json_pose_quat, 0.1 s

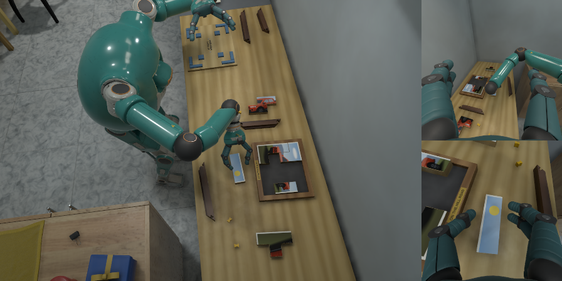R 491 -347 64, 16 -69 -70, -92 -36 15, 56, tips 0 -37 145, 12 36 146, -12 36 146. L 389 -26 471, 34 -93 -15, -94 -34 -6, 126, tips 0 75 145, 12 -74 147, -12 -74 147. Base. Camera 490 -874 1228, -9 48 -87, 100 6 -7
{"right": {"position": [0.491, -0.347, 0.064], "rotation": [0.272, 0.778, -0.495, 0.274], "gripper": 0.056, "thumb": [0.000, -0.037, 0.145], "index": [0.012, 0.036, 0.146], "middle": [-0.012, 0.036, 0.146]}, "left": {"position": [0.389, -0.026, 0.471], "rotation": [0.358, 0.609, -0.450, 0.547], "gripper": 0.126, "thumb": [0.000, 0.075, 0.145], "index": [0.012, -0.074, 0.147], "middle": [-0.012, -0.074, 0.147]}, "base": [0.000, 0.000, 0.000]}

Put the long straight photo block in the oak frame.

{"right": {"position": [0.487, -0.345, 0.059], "rotation": [0.276, 0.772, -0.505, 0.270], "gripper": 0.057}, "left": {"rotation": [0.358, 0.607, -0.451, 0.547]}}
